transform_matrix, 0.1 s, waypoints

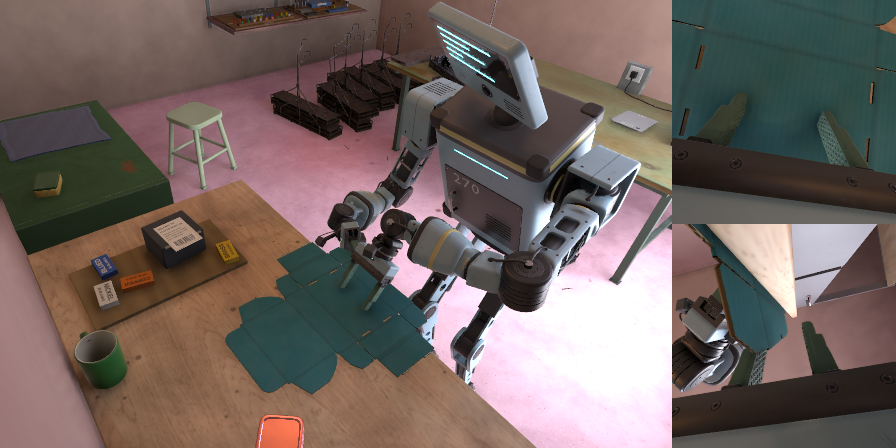R 455 -106 887, 43 90 -1, -1 0 -100, 40. L 560 -8 918, 59 -1 -81, -1 -100 0, 80. Base. Camera 1120 537 1772, -51 -58 -63, -78 63 5
right matrix: 0.904 -0.011 0.428 0.455 -0.428 -0.003 0.904 -0.106 -0.009 -1.000 -0.007 0.887; gripper: 0.040
left matrix: 0.808 -0.010 0.590 0.560 -0.007 -1.000 -0.007 -0.008 0.590 0.002 -0.808 0.918; gripper: 0.080
base: 0.000 0.000 0.000

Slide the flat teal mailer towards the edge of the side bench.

right matrix: 0.911 -0.014 0.412 0.478 -0.412 -0.012 0.911 -0.107 -0.008 -1.000 -0.016 0.887; gripper: 0.009
left matrix: 0.817 -0.014 0.576 0.558 -0.009 -1.000 -0.012 -0.005 0.576 0.005 -0.817 0.925
